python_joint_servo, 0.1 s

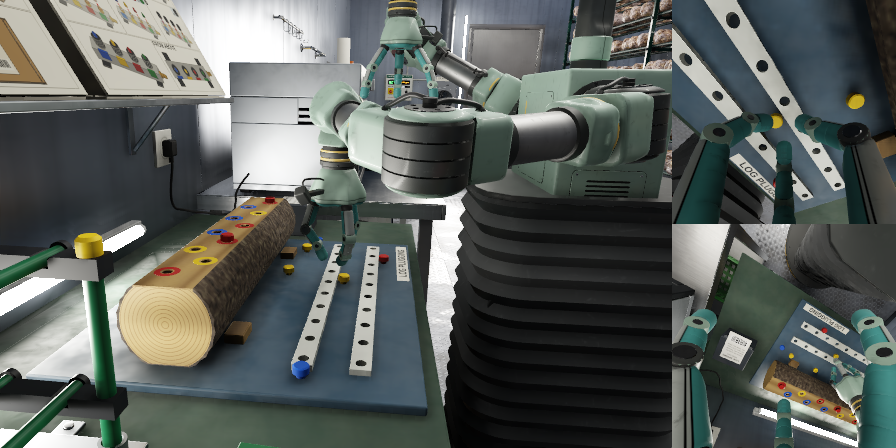R joints 119 31 -72 108 -110 142 123, 362 -124 338, 0 0 -100, 0 100 0, 142, tips 0 -82 147, 71 41 147, -71 41 147. L joints 85 40 -81 111 -132 119 29, 462 176 67, 0 0 -100, 100 -2 0, 27, tips 0 22 146, 19 -11 146, -19 -11 147. Torso joints 324. Base. Camera 392 957 331, 9 -96 -26, -100 -10 2
right.servo_j([2.070, 0.537, -1.262, 1.893, -1.920, 2.484, 2.140])
right.gripper.move(0.142)
right.move_thumb(0.000, -0.082, 0.147)
right.move_index(0.071, 0.041, 0.147)
right.move_middle(-0.071, 0.041, 0.147)
left.servo_j([1.481, 0.692, -1.422, 1.941, -2.311, 2.074, 0.515])
left.gripper.move(0.027)
left.move_thumb(0.000, 0.022, 0.146)
left.move_index(0.019, -0.011, 0.146)
left.move_middle(-0.019, -0.011, 0.147)
torso.move(0.324)
base.move(0.000, 0.000, 0.000)

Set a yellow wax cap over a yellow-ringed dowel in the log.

left.servo_j([1.472, 0.688, -1.419, 1.954, -2.318, 2.077, 0.544])
left.gripper.move(0.028)
left.move_thumb(0.000, 0.021, 0.147)
left.move_index(0.019, -0.010, 0.146)
left.move_middle(-0.018, -0.010, 0.147)
